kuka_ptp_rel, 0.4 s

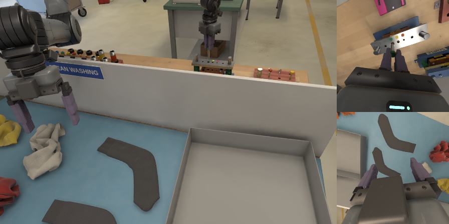R joints 25 -2 -1 92 -6 -103 7, 598 -221 386, 24 0 -97, 0 -100 0, 94. L joints -40 81 -58 130 12 -46 18, -2 334 200, 0 0 -100, 86 52 0, 15. Torso joints 785. Base. Camera 1017 15 727, -75 6 -66, 16 98 -9

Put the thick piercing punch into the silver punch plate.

L: PTP_REL {A1 0.68, A2 -2.01, A3 0.24, A4 -2.10, A5 -1.20, A6 0.37, A7 -0.16}
L: GRIP(0.0)
